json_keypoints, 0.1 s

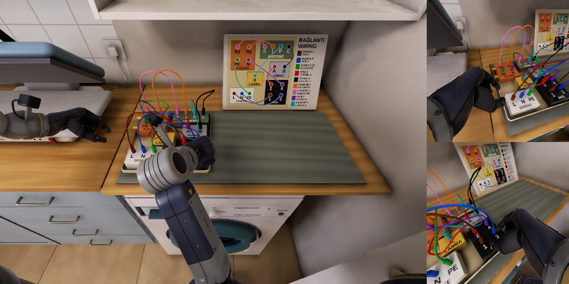R 472 67 1009, 50 32 -80, 54 -84 0, 11, tips 15 28 124, 15 66 125, 7 43 71, -10 40 63, -22 40 58. L 507 326 1041, 4 -61 -79, -100 -4 -2, 11, tips 15 -28 124, 15 -66 125, 7 -44 71, -10 -41 64, -21 -39 58. Base. Head 0 48. Camera 111 3 1450, 67 0 -75, 0 -100 0
{"right": {"points": [412.5, 27.9, 1105.3, 464.0, 79.7, 1008.8, 480.8, 53.3, 1008.7], "thumb": [15.3, 28.2, 124.4], "index": [15.4, 66.1, 125.1], "middle": [6.6, 42.8, 70.6], "ring": [-10.0, 40.3, 63.1], "little": [-21.9, 39.9, 57.5]}, "left": {"points": [503.2, 399.8, 1135.6, 491.8, 325.8, 1040.5, 523.0, 326.9, 1041.0], "thumb": [15.2, -28.4, 124.2], "index": [15.1, -65.6, 125.3], "middle": [6.7, -43.8, 71.0], "ring": [-9.8, -41.5, 63.8], "little": [-21.2, -38.9, 57.7]}, "base": [0.0, 0.0, 0.000], "head": [0.000, 0.839]}

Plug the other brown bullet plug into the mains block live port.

{"right": {"points": [407.1, -0.6, 1119.5, 451.0, 59.1, 1023.9, 471.4, 35.9, 1023.8], "thumb": [15.1, 28.3, 124.4], "index": [15.3, 66.3, 125.1], "middle": [6.6, 42.5, 72.7], "ring": [-10.0, 40.3, 65.1], "little": [-21.6, 39.7, 58.2]}, "left": {"points": [508.7, 405.2, 1148.4, 493.5, 331.2, 1053.9, 524.5, 331.2, 1054.0], "thumb": [15.3, -28.6, 124.7], "index": [14.9, -65.5, 125.2], "middle": [6.7, -43.8, 72.0], "ring": [-9.8, -40.8, 64.7], "little": [-20.8, -38.9, 59.0]}}
